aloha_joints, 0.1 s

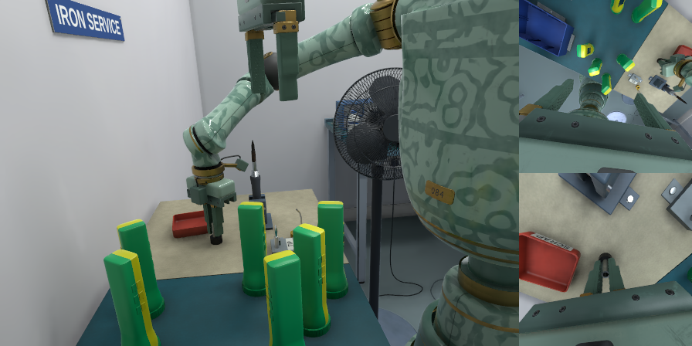R joints 71 51 -94 89 96 -80 -147, 470 -309 34, 1 0 -100, -53 85 -1, 12. L joints 121 8 -98 92 147 -103 113, 410 -25 359, 0 0 -100, 0 -100 0, 110. Torso joints 370. Base. Camera 564 434 400, -26 -92 -31, -95 29 -7
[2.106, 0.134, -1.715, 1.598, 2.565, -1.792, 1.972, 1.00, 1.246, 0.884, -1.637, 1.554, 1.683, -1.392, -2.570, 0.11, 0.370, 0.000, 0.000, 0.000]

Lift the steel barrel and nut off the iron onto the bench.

[2.106, 0.132, -1.715, 1.593, 2.567, -1.795, 1.970, 1.00, 1.241, 0.883, -1.637, 1.548, 1.680, -1.386, -2.576, 0.00, 0.369, 0.000, 0.000, 0.000]
